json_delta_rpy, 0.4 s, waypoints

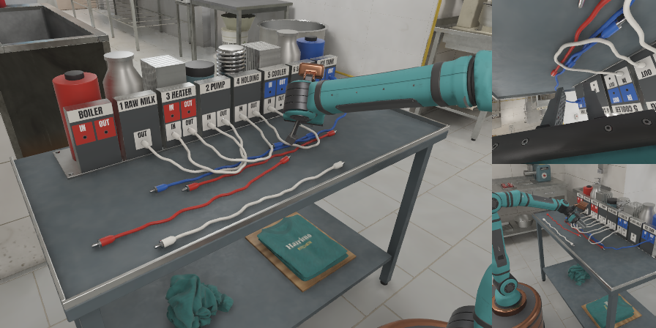R 650 222 116, 70 -39 -60, 49 87 1, 28. Camera -300 641 568, 84 -21 -51, -23 -97 2

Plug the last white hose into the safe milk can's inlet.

{"arm": {"position": {"x": -96.4, "y": -38.7, "z": -20.7}, "rotation": {"roll": -0.2, "pitch": 0.8, "yaw": -29.6}}}
